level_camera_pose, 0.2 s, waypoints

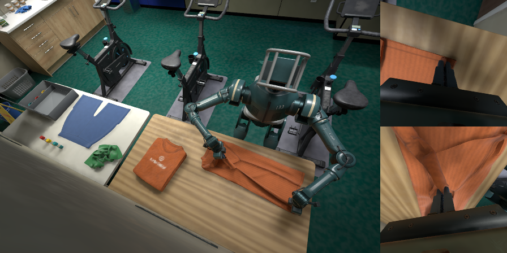R 76 1161 458, 33 94 -8, 18 2 98, 3. L 473 1233 142, 18 98 -8, -40 0 -92, 3. Base. Camera 2079, -11 85 52, 99 13 0
R519790365533594492518502598003 L618808286518598492460500408003 B500500500

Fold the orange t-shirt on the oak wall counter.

R521794368533594493517502599004 L619809286518598493461500408002
